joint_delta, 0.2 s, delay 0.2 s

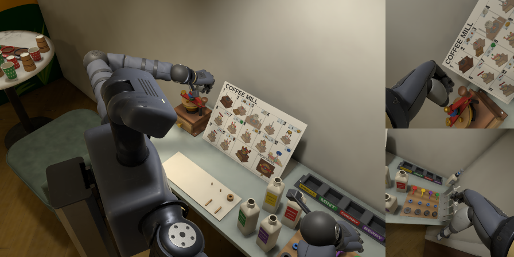R joints 72 84 -53 131 -105 80 -134, 440 -329 1140, 0 0 -100, 100 0 0, 96, tips 15 -12 123, 21 106 124, 4 106 125, -13 107 122, -28 104 102. L joints 44 97 -55 119 42 -45 45, 493 488 1050, 21 28 -94, -97 -1 -22, 0, tips 21 -44 80, 17 -47 124, 6 -43 75, -10 -40 66, -22 -38 60. Torso joints 752. Base. Camera -23 -544 1939, 28 66 -70, 91 -41 -1

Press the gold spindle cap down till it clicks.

R501500501501501501500500 L544520454492518527509500t501499500i500499500r500500500l500500500 T499
